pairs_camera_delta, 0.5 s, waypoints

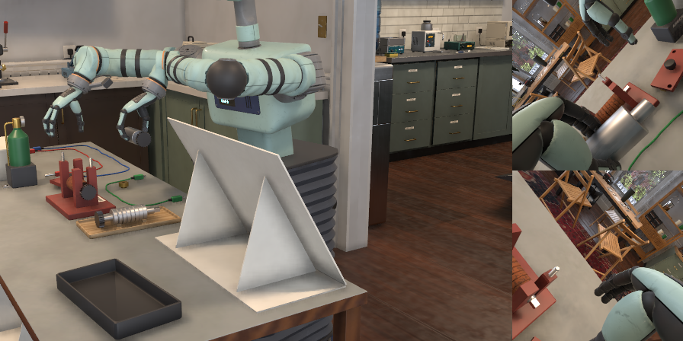R -502 -106 1703, 1 97 25, -76 17 -63, 68, tips 13 -1 104, 18 80 106, 3 80 105. L -316 -91 1671, 0 97 23, 85 -12 52, 31, tips 12 -17 104, 18 -61 105, 4 -62 105. Base. Camera 496, 0 -97 -25

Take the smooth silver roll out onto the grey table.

R: position x=+42 y=+23 z=-83 rotation rx=-0.4 ry=+4.9 rz=+1.5 grip=-1 thumb thumb_x=+0 thumb_y=-1 thumb_z=+0 index index_x=+0 index_y=+0 index_z=+0 middle middle_x=+0 middle_y=+0 middle_z=+0 | L: position x=+26 y=+94 z=+41 rotation rx=+0.2 ry=+0.1 rz=-0.6 grip=-15 thumb thumb_x=+3 thumb_y=-33 thumb_z=-13 index index_x=-1 index_y=+24 index_z=-8 middle middle_x=+0 middle_y=+12 middle_z=-4 | base forward=+0 left=+0 turn_left=+0.0
